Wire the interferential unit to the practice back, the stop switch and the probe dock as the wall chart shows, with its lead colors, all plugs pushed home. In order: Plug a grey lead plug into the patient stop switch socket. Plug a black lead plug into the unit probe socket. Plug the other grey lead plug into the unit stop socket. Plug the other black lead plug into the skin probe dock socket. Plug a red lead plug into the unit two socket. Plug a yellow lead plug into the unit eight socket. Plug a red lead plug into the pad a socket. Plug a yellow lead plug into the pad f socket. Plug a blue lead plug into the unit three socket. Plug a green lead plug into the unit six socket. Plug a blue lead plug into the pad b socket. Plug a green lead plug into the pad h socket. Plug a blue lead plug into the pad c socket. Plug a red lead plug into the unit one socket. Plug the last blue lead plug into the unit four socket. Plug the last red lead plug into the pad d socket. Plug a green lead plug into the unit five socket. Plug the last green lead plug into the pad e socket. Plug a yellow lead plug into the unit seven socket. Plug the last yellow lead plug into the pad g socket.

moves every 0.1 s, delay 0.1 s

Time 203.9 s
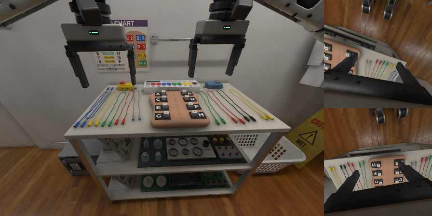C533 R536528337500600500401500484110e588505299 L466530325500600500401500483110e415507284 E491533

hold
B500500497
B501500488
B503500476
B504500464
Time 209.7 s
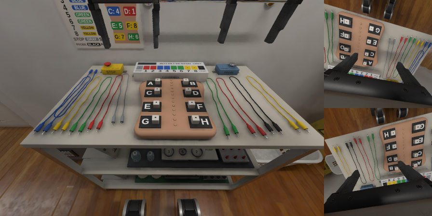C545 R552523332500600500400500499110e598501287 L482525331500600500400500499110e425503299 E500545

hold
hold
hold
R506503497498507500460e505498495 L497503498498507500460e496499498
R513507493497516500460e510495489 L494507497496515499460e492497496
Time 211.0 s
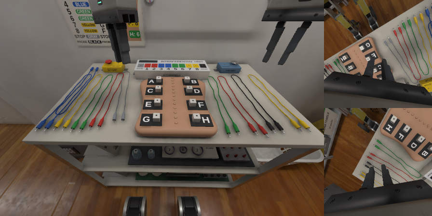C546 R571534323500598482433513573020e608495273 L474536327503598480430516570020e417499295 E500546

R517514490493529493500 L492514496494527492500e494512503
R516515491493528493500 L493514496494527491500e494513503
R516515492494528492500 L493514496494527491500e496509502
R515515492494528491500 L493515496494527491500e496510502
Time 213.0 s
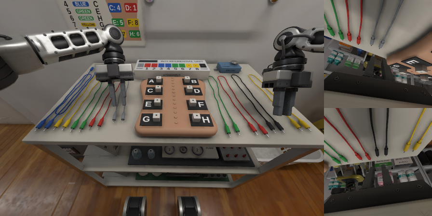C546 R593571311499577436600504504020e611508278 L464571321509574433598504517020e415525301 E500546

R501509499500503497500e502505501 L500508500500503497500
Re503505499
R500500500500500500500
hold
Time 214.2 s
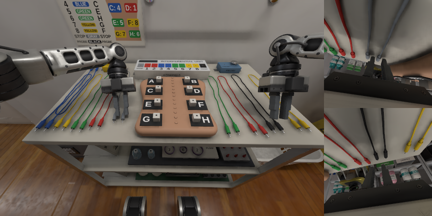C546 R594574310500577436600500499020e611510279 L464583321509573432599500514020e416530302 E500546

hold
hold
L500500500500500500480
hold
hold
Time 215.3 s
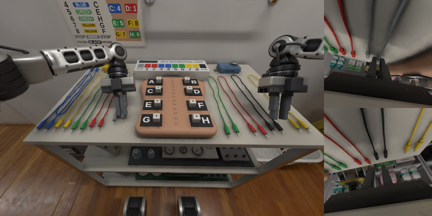C546 R594574310500577436600500499020e611510279 L464581322509573433599500514011e416530302 E500546

L496463514513500502500
L494461519517501502500
L492465524517501502500
L491468530517500502500e502475497
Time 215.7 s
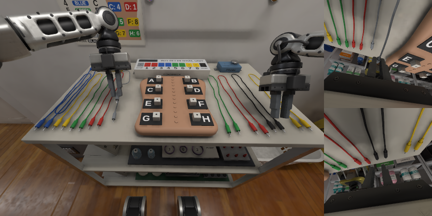C546 R594573310500577436600500499020e611510279 L462563329507586450599500513011e414518300 E500546

L491470534517500503500e507475498
L490473537518500503500
L489477540518500503500
L487479543518500502500
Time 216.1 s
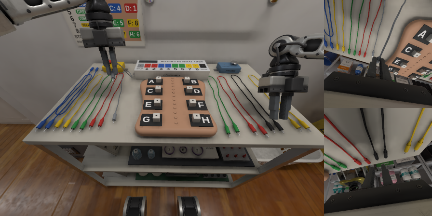C546 R594574310500577436600500499020e611510279 L457551345503597474599500513011e416509299 E500546

L487481544517500502500
L487484546518500502500e515490502
L487488547518501503500
L486492547518501503500
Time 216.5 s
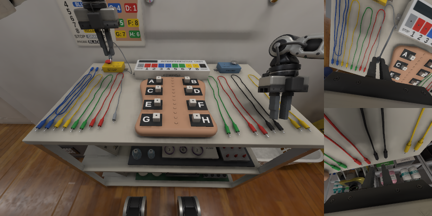C546 R594574310500577436600500499020e611510279 L451543365500600500599500513011e422505300 E500546

L487496547518500502500
L487499546518500502500
L487502545518500503500
L488506543519500503500
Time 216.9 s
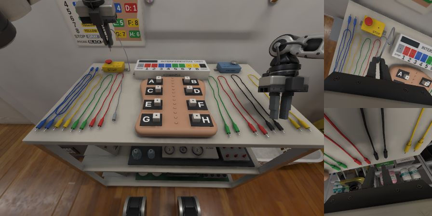C546 R594574310500577436600500499020e611510279 L445541385497596527599500513011e430506302 E500546

L489509540519501502500
L489514537518501502500e493510502
L490517534518500502500
L492521529518500502500
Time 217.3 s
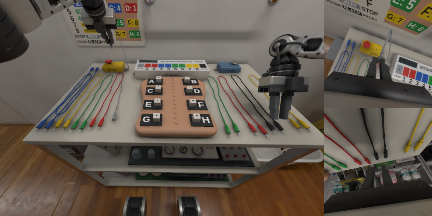C546 R594574310500577436600500499020e611510279 L440545402493585552599501512011e430510304 E500546

L492526524517500502500
L495532519515500501500
L497534515511501500500
L498531509506501500500
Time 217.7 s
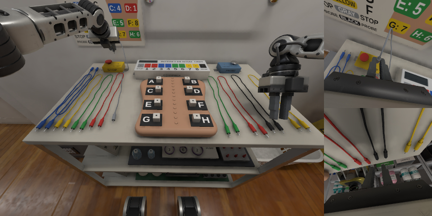C546 R594574310500577436600500499020e611510279 L437557412491570570599500512011e423517303 E500546

L499524504
L500513501
hold
hold
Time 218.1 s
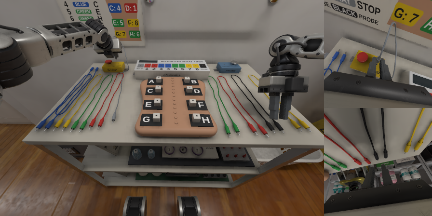C546 R594574310500577436600500499020e611510279 L437566414491568573599500512011e423523304 E500546

hold
R500507501 L501504499500499501500
R501515501500501500500 L503508499
R501518500 L503510499
R501518500e502511501 L501508500
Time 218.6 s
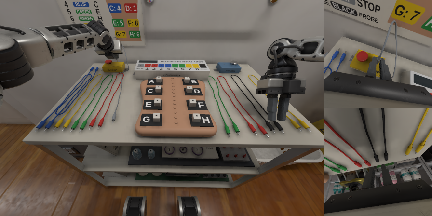C546 R594577311499577436600500499020e611511280 L437567413490568573599501513011e423524304 E500546

R500515500e502512502 L499506500
R500511500e502510501 L500506500
R500505500 L500506500
L500507500
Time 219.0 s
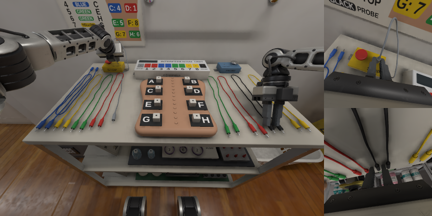C546 R594584311499576436600500498020e611516281 L438570413490568573599501513011e423525304 E500546

L500506499500500500500
hold
hold
hold
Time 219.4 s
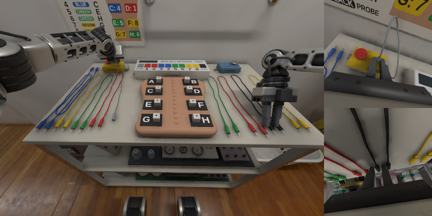C546 R594584311499577436600500498020e611516281 L438572413490567574599501513011e423526304 E500546

R500500500500500500480 L500506499
L500511498
L500515498
L500517498
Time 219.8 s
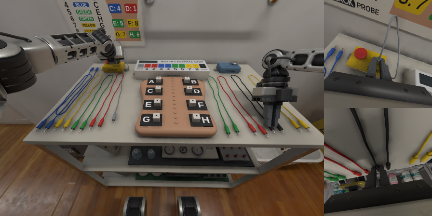C546 R594584311499577436600500498011e611516281 L438573414490566574599500513011e422526304 E500546

L500515498
hold
L500509498
L500504499e504498502
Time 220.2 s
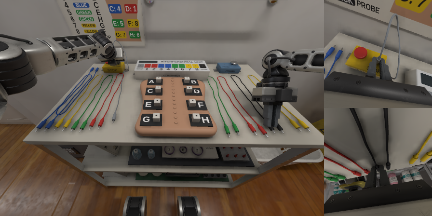C546 R594584311499577436600500498011e611517281 L437574414490565575599500513011e422527304 E500546

L500501499e504495501
L500499499e502497501
hold
hold
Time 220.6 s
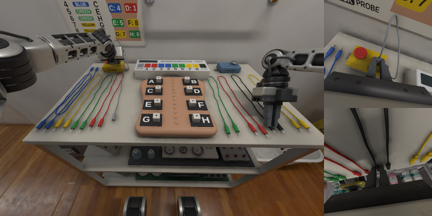C546 R594584311499577436600500498011e611516281 L438573413490567573599500513011e423526304 E500546

L500499499
hold
L500499499499500500515
L500499499499500500509
R500498500 L500497499
R499488501 L501489495
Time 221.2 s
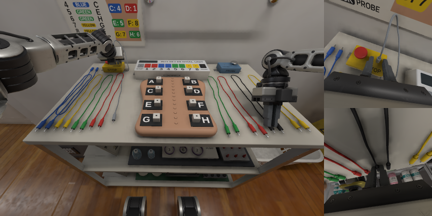C546 R594584311499577436600500498011e611516281 L438573413490568573599501513022e423526304 E500546

R498476504502501500500 L501479489501500500500
R497468508508501500500 L501468484504500501500
R495463513513502500500 L502461482507500501500
R493463518516502500500 L502457484510500501500
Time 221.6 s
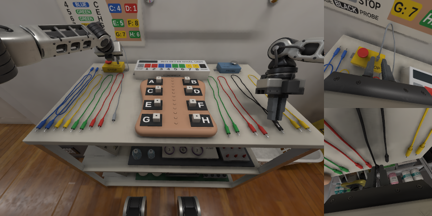C546 R593575313498580440600500497011e613513278 L438565409490566575599501512020e417519301 E500546

R491465523517502499500 L502459487511500501500
R488467528517502499500 L501468491508500501500e489484489
R486469531518502499500e492482500 L500478495505500500500e495488493
R485473535518503499500 L501489499503500500500
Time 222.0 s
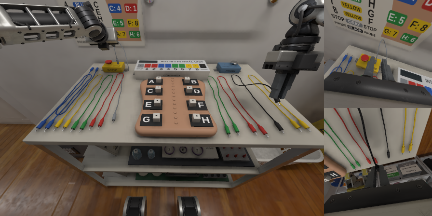C546 R589559323498593462600500494011e613506275 L439547403489554584599501513020e408510295 E500546

R484475537517503499500
R484479540517502498500 L500500501
R482481541518502498500
R481484542518502498500 L500500500
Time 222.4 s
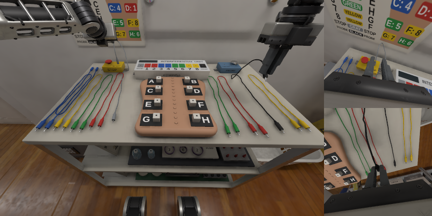C546 R582548339499599488600500490011e607499278 L439544402489552585599500513020e408509294 E500546

R481487543518502498500
R481490544518502498500e482493512
R481492543517502498500e482494511
R481496542517502498500e484498511
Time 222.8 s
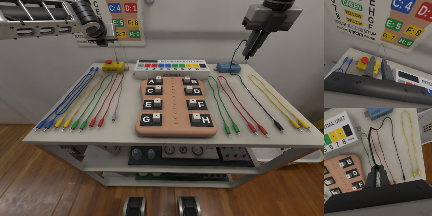C546 R573541358502599515599500487011e599496283 L439544402489552585599500513020e408509294 E500546

R482500541518503498500e485500511
R482503539518502497500
R483506537518502497500
R484510534518502497500
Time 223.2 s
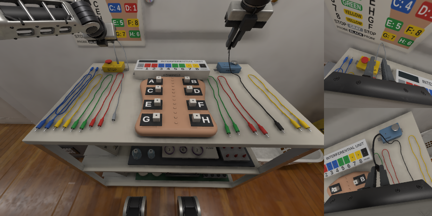C546 R565540376507591541599500484011e592495289 L439544402489552585599500513020e408509294 E500546

R486514530517502497500
R488517526517503497500
R489521523517503496500e495512509
R490526518515502497500e496516510
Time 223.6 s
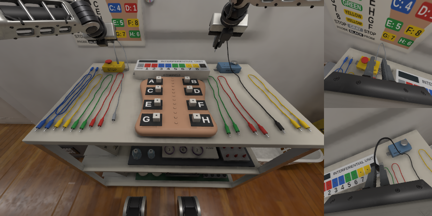C546 R559545390513577563598500480011e587498293 L439544402489552585599500513020e408509294 E500546

R492529514512501498500e497518510
R495527508507500498500e500520508
R497522504
R500513502
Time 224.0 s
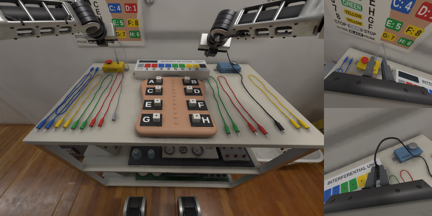C546 R555557396517564575598500478011e585506297 L439544402489552585599500513020e408509294 E500546

hold
hold
hold
hold
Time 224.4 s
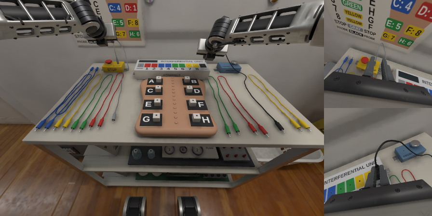C546 R555560397517564575598500478011e585508298 L439544402489552585599500513020e408509294 E500546

hold
hold
L500499500501500500500
L500498501503500499500
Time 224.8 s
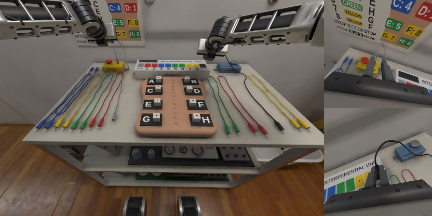C546 R555560397517564575598500478011e585507298 L439544402489552585599500513020e408509294 E500546

L500498502504500499500
L501497503504501499500
L502496503506501498500
L502495502507501497500
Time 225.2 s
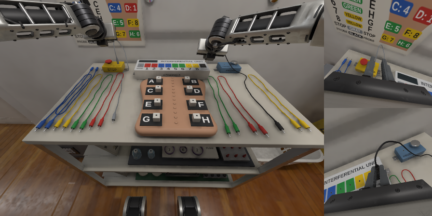C546 R555560397517564575598500478011e585507298 L439543403490547588599498512020e407509294 E500546

L503494502508502497500
L505492503509503497500
L506492502509504496500
L508492501510505495500
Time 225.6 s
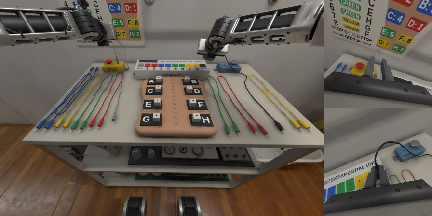C546 R555560397517564575598500478011e585507298 L441540404495537593599493509020e404512293 E500546

L510491499510506495500e492506496
L511490497510507495500e492506496
L513490495510508495500e491507495
L515492493510509494500e491509495
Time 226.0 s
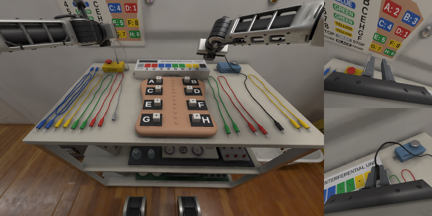C546 R555560397517564575598500478011e585508298 L445536404506522597599484498020e401515292 E500546

L518491491510511494500e490510494
L519492488509512494500e490511494
L520493484508513494500e489509492
L521496481506515495500e489510492
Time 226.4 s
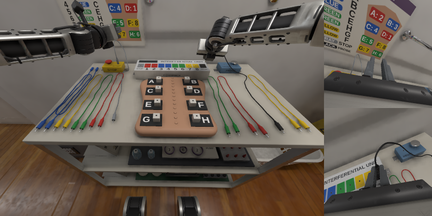C546 R555560397517564575598500478011e585508298 L452532400522506597595477480020e397519289 E500546

L521498479505515496500e489510491
L521501476504515497500e490511492
L521503474502516499500e489510490
L519506472501516500500e490510491
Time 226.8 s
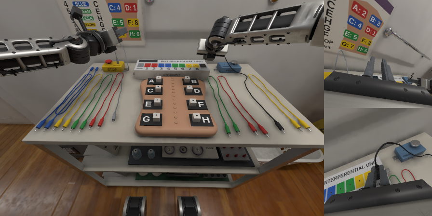C546 R555560397517564575598500478011e585507298 L462531390544497590586474457020e392523286 E500546

L517510471500515501500e490510490
L515512470499513502500e489510488
L513515471497512503500e490511489
L510516472496511505500e490509489
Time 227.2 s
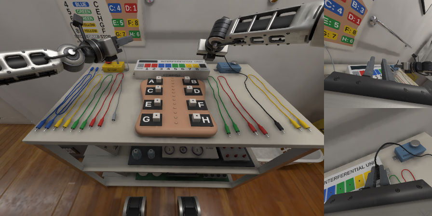C546 R555560397517564575598500478011e585507298 L470535377563498578575475439020e387527281 E500546

L507519473496509506500e491507489
L503521475496507507500
L500520477495505508500e492507487
Re500500501 L497520480495503508500e492505488
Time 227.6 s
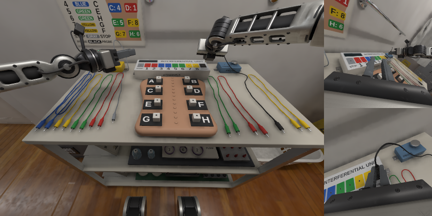C546 R555560397517564575598500478011e585507298 L472544365573509568568477431020e383531275 E500546

Re500500501 L495519483496501508500e493506488
L492519485497499508500e493505488
L490517488498497508500e493503488
L488513491498495508500e494504488
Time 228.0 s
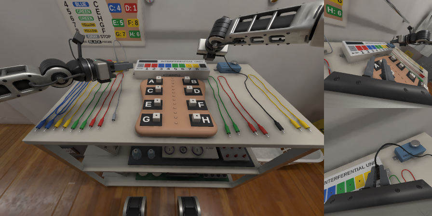C546 R555560397517564575598500478011e585508298 L470552358572522566569481431020e380533270 E500546

L486510493499494507500e495504489
L485509495500494506500e495503489
L486507497500494505500e495503490
L485503497501493504500e496499491
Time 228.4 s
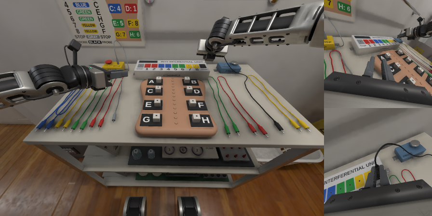C546 R555561397517564575598500478011e585508298 L464558354563531571577488437020e377535265 E500546

L486501498502493504500e496500491
L486499499503493503500e497500492
L487498499503493502500
L488497500503494502500
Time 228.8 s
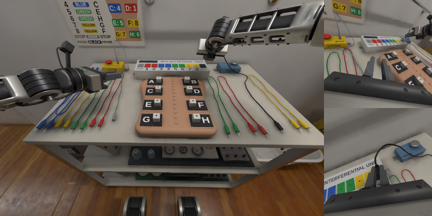C546 R555560397517564575598500478011e585508298 L457559353553532578584494446020e376535261 E500546

L490496500503495501500
L491496500503495501500
L493496499503496501500
L495496499503497500500e499498497
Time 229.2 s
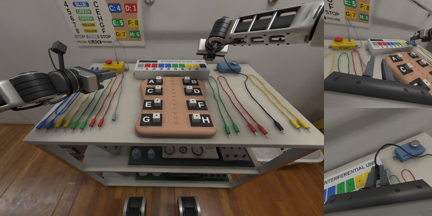C546 R555560397517564575598500478011e585508298 L452557353546529584588498453020e375536258 E500546

L496497500502498500500e499497498
L497498500501498500500e499499498
L498499500
hold
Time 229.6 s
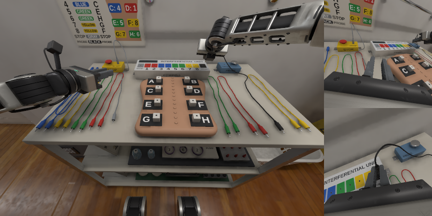C546 R555560397517564575598500478011e585508298 L450556353542526587590500456020e374536257 E500546

hold
hold
L501501495497499502500
L502501491492498504500
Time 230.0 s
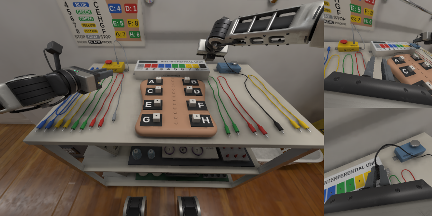C546 R555561397517564575598500478011e585508298 L450556353542527587590500457020e374536257 E500546

L502502487488496505500
L503503484485495506500
L503504484484495507500
L503504484484496507500
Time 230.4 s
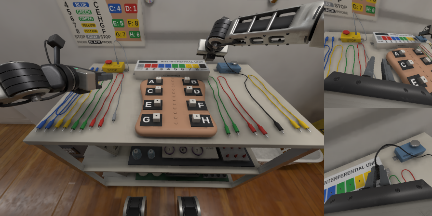C546 R555561397517564575598500478011e585508298 L451557347533546582593500463020e374533258 E500546

L503504484483496506500
L503504485483495506500e509488518
L503504487483495506500e510487520
L503504487483495505500e510489519
